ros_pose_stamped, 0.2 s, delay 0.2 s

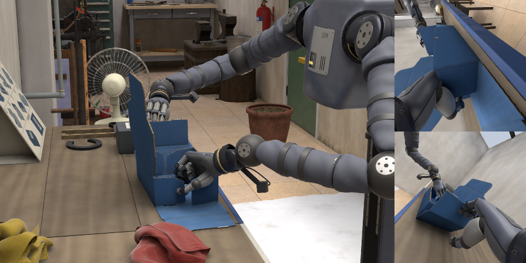R 500 -210 919, 22 60 -76, 17 75 64, 65, tips 15 7 124, 21 86 126, 4 87 125, -13 88 122, -27 88 110. L 522 106 853, 82 1 -58, -4 100 -3, 0, tips 14 -36 107, 20 -49 107, 7 -46 61, -10 -43 56, -22 -42 51. Base. Camera 817 1547 1372, -23 -94 -24, -97 24 0
right_pose: {position: {x: 0.5002, y: -0.2104, z: 0.9187}, orientation: {x: 0.121, y: 0.931, z: 0.335, w: 0.076}}
right_gripper: {position: 0.0650}
right_thumb: {thumb_x: 0.0146, thumb_y: 0.0065, thumb_z: 0.1244}
right_index: {index_x: 0.0208, index_y: 0.0865, index_z: 0.1258}
right_middle: {middle_x: 0.0040, middle_y: 0.0865, middle_z: 0.1254}
right_ring: {ring_x: -0.0127, ring_y: 0.0875, ring_z: 0.1218}
right_little: {little_x: -0.0273, little_y: 0.0881, little_z: 0.1096}
left_pose: {position: {x: 0.5217, y: 0.1058, z: 0.8527}, orientation: {x: -0.023, y: 0.888, z: -0.006, w: 0.459}}
left_gripper: {position: 0.0000}
left_thumb: {thumb_x: 0.0135, thumb_y: -0.0356, thumb_z: 0.1071}
left_index: {index_x: 0.0196, index_y: -0.0489, index_z: 0.1070}
left_middle: {middle_x: 0.0069, middle_y: -0.0464, middle_z: 0.0608}
left_ring: {ring_x: -0.0100, ring_y: -0.0429, ring_z: 0.0555}
left_little: {little_x: -0.0220, little_y: -0.0422, little_z: 0.0509}
base: {forward: 0.0000, left: 0.0000, turn_left: 0.000}

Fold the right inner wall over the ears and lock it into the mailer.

right_pose: {position: {x: 0.5091, y: -0.1525, z: 0.9168}, orientation: {x: 0.019, y: 0.923, z: 0.377, w: 0.070}}
right_gripper: {position: 0.0656}
right_thumb: {thumb_x: 0.0145, thumb_y: 0.0067, thumb_z: 0.1242}
right_index: {index_x: 0.0208, index_y: 0.0874, index_z: 0.1248}
right_middle: {middle_x: 0.0040, middle_y: 0.0867, middle_z: 0.1254}
right_ring: {ring_x: -0.0127, ring_y: 0.0874, ring_z: 0.1217}
right_little: {little_x: -0.0276, little_y: 0.0897, little_z: 0.1095}
left_pose: {position: {x: 0.5233, y: 0.1071, z: 0.8436}, orientation: {x: -0.024, y: 0.890, z: -0.006, w: 0.455}}
left_thumb: {thumb_x: 0.0246, thumb_y: -0.0667, thumb_z: 0.0772}
left_index: {index_x: 0.0246, index_y: -0.0299, index_z: 0.0928}
left_middle: {middle_x: 0.0066, middle_y: -0.0454, middle_z: 0.0625}
left_ring: {ring_x: -0.0102, ring_y: -0.0425, ring_z: 0.0560}
left_little: {little_x: -0.0216, little_y: -0.0421, little_z: 0.0509}
